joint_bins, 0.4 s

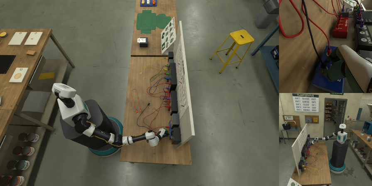R joints 37 34 61 61 -51 -101, 651 -499 57, 64 -39 -67, 52 85 0, 2, tips 15 35 124, 16 60 126, 6 45 62, -10 43 56, -22 42 51. Torso joints 324. Base. Camera 326 -704 1562, 17 44 -88, 89 -46 -5

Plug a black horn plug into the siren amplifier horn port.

137 127 115 131 127 119 0 128 128 128 128 128 128 128 128 128 128 128 128 128 128 128 128 128 128 128
